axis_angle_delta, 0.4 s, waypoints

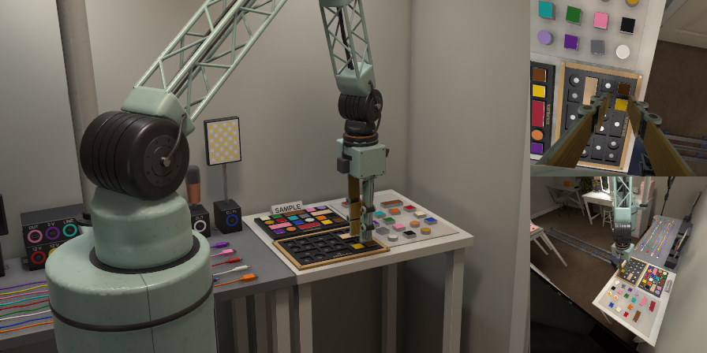R 665 350 58, 0 0 -100, 2 -100 0, 40. Base. Camera -183 -1168 795, 34 88 -32, 93 -37 -4

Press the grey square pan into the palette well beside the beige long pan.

position: 10.1 6.0 -0.2; rotation: 0.01 0.04 1.00 5.5
base: 0.0 0.0 0.0
